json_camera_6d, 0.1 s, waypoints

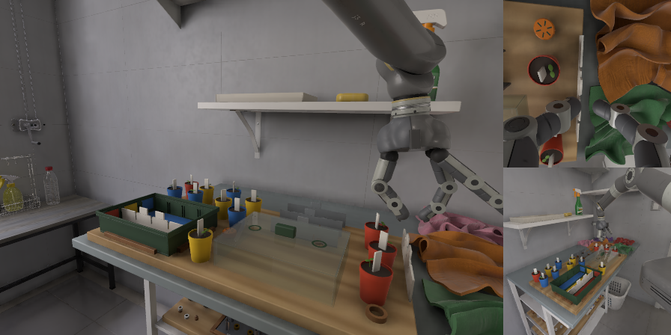R 305 79 476, 11 99 12, 89 -4 -46, 13, tips 0 -20 176, 30 125 157, 0 17 178, -30 125 157. Base. Camera 294, 3 -98 -19
{"arm": {"position": [0.305, 0.079, 0.476], "rotation": [0.453, -0.153, 0.878, 0.885, -0.040, -0.463], "gripper": 0.013, "thumb": [0.000, -0.020, 0.176], "index": [0.030, 0.125, 0.157], "middle": [0.000, 0.017, 0.178], "ring": [-0.030, 0.125, 0.157]}, "base": [0.000, 0.000, 0.000]}

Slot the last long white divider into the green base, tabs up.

{"arm": {"position": [0.305, 0.078, 0.475], "rotation": [0.448, -0.157, 0.880, 0.887, -0.046, -0.459], "gripper": 0.013, "thumb": [0.000, -0.019, 0.176], "index": [0.030, 0.124, 0.157], "middle": [0.000, 0.017, 0.178], "ring": [-0.030, 0.124, 0.157]}, "base": [0.000, 0.000, 0.000]}
